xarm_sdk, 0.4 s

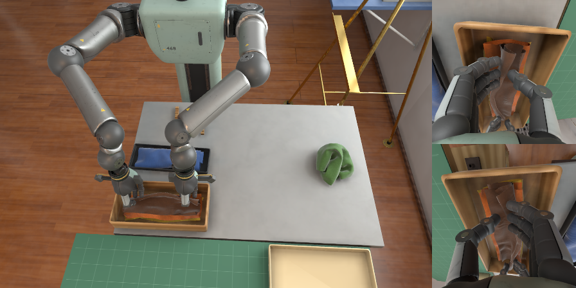R 677 -142 850, 11 5 -99, -99 -1 -12, 10, tips 0 -15 145, 23 13 147, 0 13 147, -23 13 146. L 666 45 849, 13 -4 -99, 99 0 13, 11, tips 0 15 145, 23 -14 147, 0 -13 146, -23 -14 146. Base. Camera 1097 208 1870, -54 -6 -84, -6 100 -4
right.set_servo_cartesian([676.6, -142.0, 849.9, -173.4, 2.9, -89.2])
right.set_gripper_position(69)
right.move_thumb(0.0, -15.1, 144.8)
right.move_index(23.0, 12.9, 146.6)
right.move_middle(0.0, 12.8, 146.6)
right.move_ring(-23.0, 13.1, 146.4)
left.set_servo_cartesian([666.2, 45.1, 849.2, 172.3, 2.4, 89.7])
left.set_gripper_position(73)
left.move_thumb(0.0, 15.2, 145.1)
left.move_index(23.0, -13.8, 146.6)
left.move_middle(0.0, -13.3, 146.5)
left.move_ring(-23.0, -13.7, 146.4)
base.move(0.0, 0.0, 0.0)

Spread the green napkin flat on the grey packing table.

right.set_servo_cartesian([676.0, -141.5, 854.2, -173.4, 2.9, -89.2])
right.set_gripper_position(172)
right.move_thumb(0.0, -22.9, 144.9)
right.move_index(23.0, 20.7, 146.6)
right.move_middle(0.0, 20.9, 146.6)
right.move_ring(-23.0, 20.7, 146.4)
left.set_servo_cartesian([665.6, 45.8, 853.5, 172.3, 2.4, 89.7])
left.set_gripper_position(171)
left.move_thumb(0.0, 22.5, 145.2)
left.move_index(23.0, -21.0, 146.7)
left.move_middle(0.0, -21.2, 146.5)
left.move_ring(-23.0, -21.3, 146.4)
base.move(-0.3, 0.1, 0.0)
